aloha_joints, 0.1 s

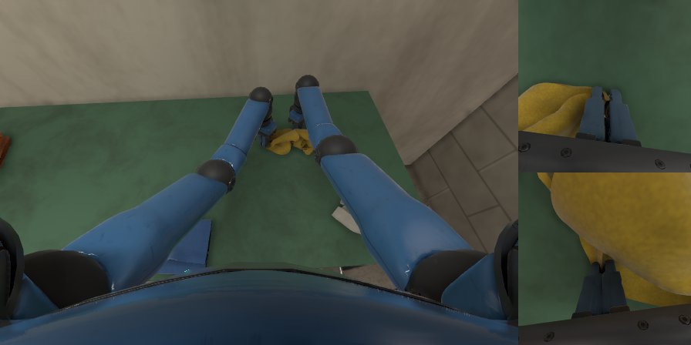R joints -5 54 34 0 -88 -41, 709 -165 836, 0 0 -100, -72 70 0, 5. L joints -21 46 49 4 -96 -14, 637 -20 839, -3 -6 -100, 58 81 -7, 9. Torso joints 626. Base. Head 0 60. Camera 95 1 1535, 50 0 -87, 0 -100 0
[-0.374, 0.809, 0.862, 0.071, -1.679, -0.243, 0.10, -0.080, 0.942, 0.594, 0.000, -1.534, -0.721, 0.05, 0.626, 0.000, 0.000, 0.000, -0.001, 1.051]

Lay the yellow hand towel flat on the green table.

[-0.377, 0.808, 0.841, 0.070, -1.667, -0.243, 0.05, -0.079, 0.944, 0.577, -0.002, -1.521, -0.721, 0.00, 0.636, 0.000, 0.000, 0.000, -0.001, 1.051]
